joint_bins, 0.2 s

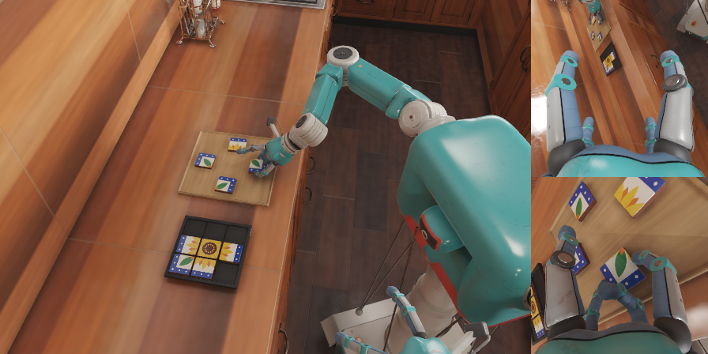R joints 34 82 -35 133 45 -84 -97, 449 -409 30, 59 -26 -76, -69 32 -65, 46, tips 0 -76 122, 31 0 125, 0 -17 79, -31 0 126. L joints 79 64 -13 84 -61 104 -142, 444 266 376, 14 -73 -67, -92 16 -37, 126, tips 0 73 123, 73 0 123, 0 -73 123, -73 0 123. Torso joints 420. Base. Camera 687 465 1076, -18 -61 -77, -96 28 0

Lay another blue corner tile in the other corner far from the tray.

153 106 121 122 130 103 127 93 128 128 128 128 128 128 128 128 128 128 128 128 128 128 128 128 128 128 128 255 128 128 128 128 128 128 128 128 128 128 128 128 128 128 128 128
